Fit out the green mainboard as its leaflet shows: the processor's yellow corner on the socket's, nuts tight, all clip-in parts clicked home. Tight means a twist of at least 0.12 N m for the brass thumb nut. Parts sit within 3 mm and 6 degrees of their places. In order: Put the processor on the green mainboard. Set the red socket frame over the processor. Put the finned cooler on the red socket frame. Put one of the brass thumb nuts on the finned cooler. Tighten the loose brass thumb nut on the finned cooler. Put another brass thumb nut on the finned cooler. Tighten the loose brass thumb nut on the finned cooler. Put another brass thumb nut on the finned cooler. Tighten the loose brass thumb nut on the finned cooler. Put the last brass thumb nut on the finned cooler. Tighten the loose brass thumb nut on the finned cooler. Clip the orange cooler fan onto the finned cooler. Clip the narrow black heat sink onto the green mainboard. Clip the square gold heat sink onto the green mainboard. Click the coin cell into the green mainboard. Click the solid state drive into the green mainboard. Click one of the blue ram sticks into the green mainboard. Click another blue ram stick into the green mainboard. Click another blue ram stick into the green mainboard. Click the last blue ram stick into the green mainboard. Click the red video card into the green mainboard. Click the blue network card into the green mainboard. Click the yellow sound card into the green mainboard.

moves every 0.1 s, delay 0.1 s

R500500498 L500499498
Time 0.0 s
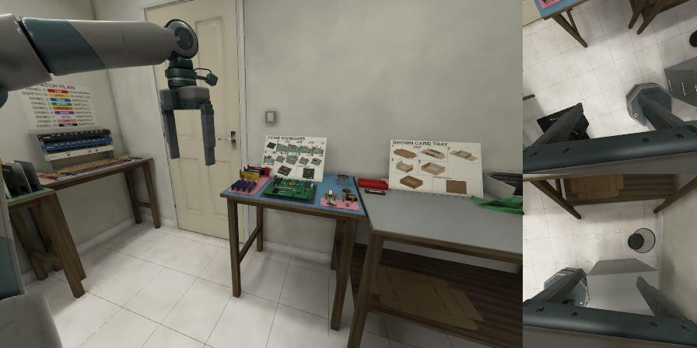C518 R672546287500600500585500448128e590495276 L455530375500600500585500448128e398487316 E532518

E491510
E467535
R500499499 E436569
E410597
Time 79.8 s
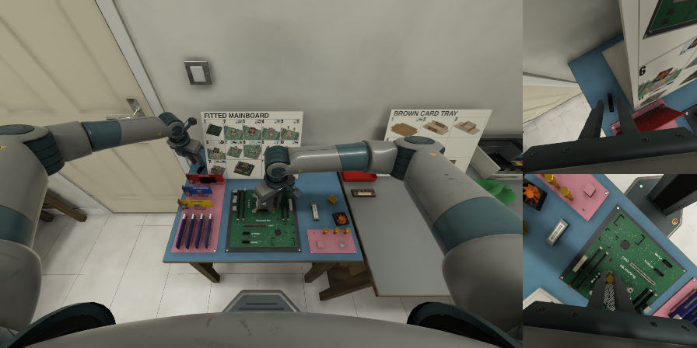C552 R513667339500600500410500455017e597589332 L428670399507598520594500466029e378572320 E500552

R501499498500575500500
R501499498500575500500
R501499498500575500500e498524489
R501499498500575500500
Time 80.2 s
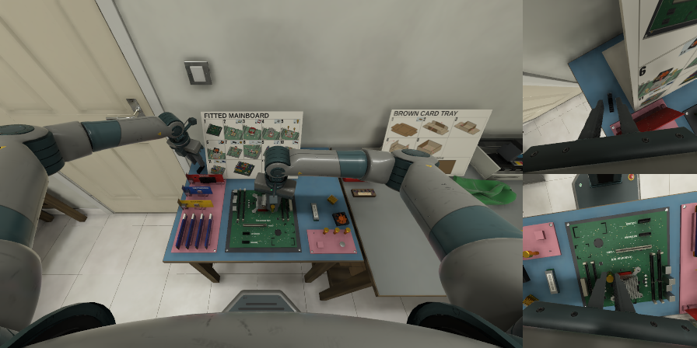C552 R513667339500600500407500538017e597596328 L428671399507598520594500466029e378572320 E500552

R501499498500571500500
R501499499500552500500
hold
hold
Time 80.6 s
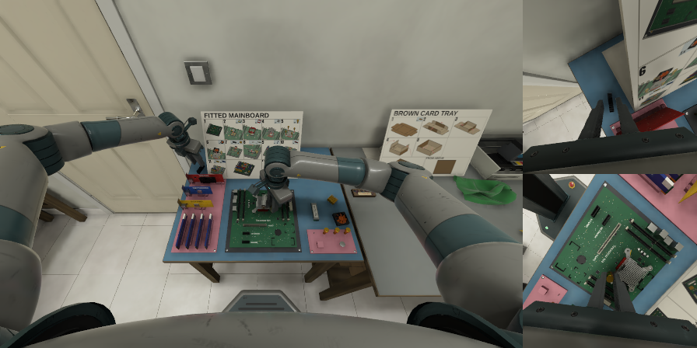C552 R513667339500600500456500590017e596604324 L428670399507598520594500466029e378572320 E500552

R501499499500503500500
hold
hold
hold
R501499499500477500510
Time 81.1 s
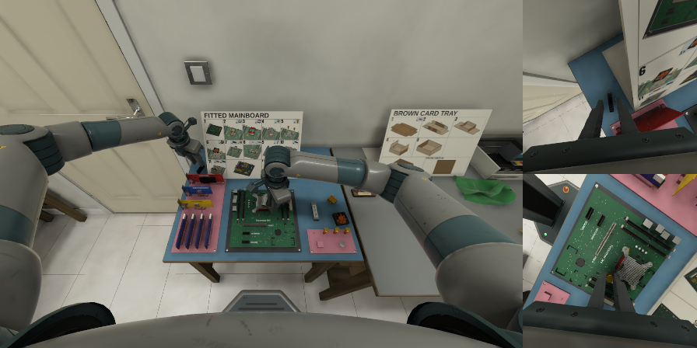C552 R513667339500600500460500592017e596605324 L428670399507598520594500466029e378572320 E500552

R501499499500453500508
R501499499500434500500e502473514
R500499499500427500500
R500499499500425500500
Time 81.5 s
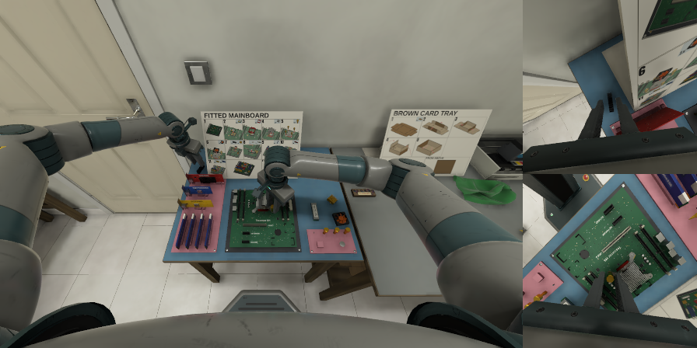C552 R513667339500600500428500569025e596601326 L428670399507598520594500466029e378572320 E500552

R500499498499425500500
R501498499499425500500
R501498499499425500500
R501498499500425501500
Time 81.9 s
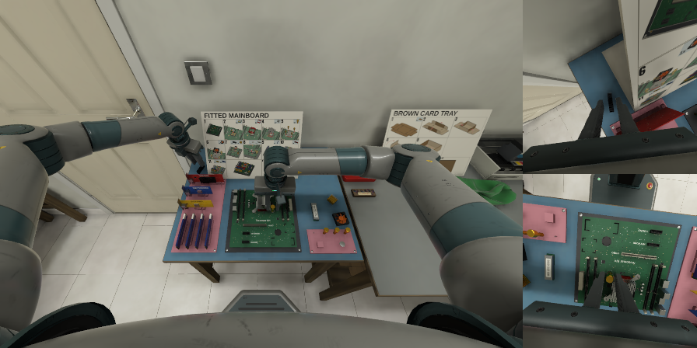C552 R513667339501600500402501481025e596591331 L428670399507598520594500466029e378572320 E500552

R501499499500425501500e498475510
R501499499500425500500
R501499499500425500500
R500499499499425500500
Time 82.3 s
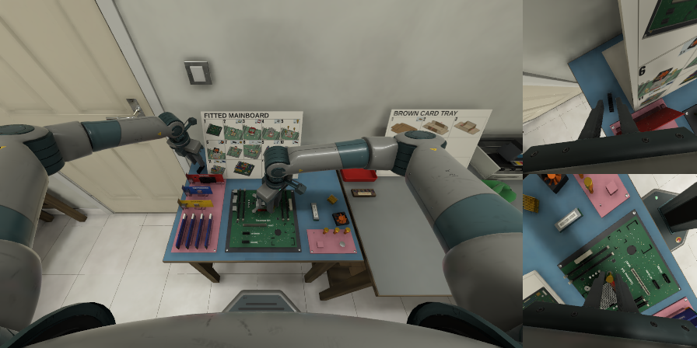C552 R513667339500600501449501414025e595583334 L428670399507598520594500466029e378572320 E500552

R501499499499425500500
R501499499500425500500
R501499499500425501500e495478507
R501499498500425501500
